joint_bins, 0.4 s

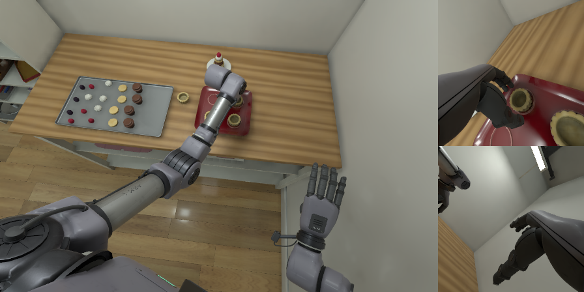R joints -29 20 141 162 12 -162, 416 -174 1003, 90 -3 -43, 42 30 86, 96, tips 15 -12 123, 26 105 124, 5 106 125, -16 106 122, -40 102 103. L joints 38 -7 65 0 -67 -9, 685 191 851, 0 0 -100, -98 20 0, 64, tips 15 -7 124, 24 -85 125, 5 -86 125, -12 -41 60, -27 -39 55. Torso joints 437. Base. Camera 210 25 1525, 32 17 -93, 46 -89 0

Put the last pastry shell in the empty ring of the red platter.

128 129 128 127 129 130 255 128 128 128 128 128 128 128 128 128 128 128 128 128 128 128 106 165 172 164 106 121 183 128 128 128 128 128 128 128 128 128 128 129 131 128 129 129 128 128 128 128
